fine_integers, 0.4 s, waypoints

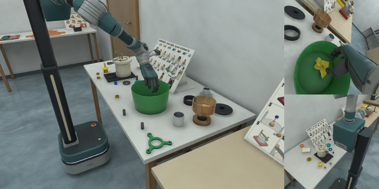R 397 -566 858, -2 -1 -100, 1 -100 1, 37, tips 15 21 124, 24 72 126, 6 72 125, -10 41 66, -22 39 60. Base. Camera -42 -1395 1333, 36 80 -48, 90 -43 -4
39671,-56595,85763,31359,141,-257,3662,1487,2080,12443,2383,7241,12560,615,7243,12510,-1006,4057,6567,-2156,3896,5965,0,0,0

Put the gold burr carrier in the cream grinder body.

39642,-56504,89029,31361,143,-261,3643,1506,2089,12445,2380,7223,12568,625,7293,12536,-1008,4061,6584,-2130,3897,5966,-12,-5,4
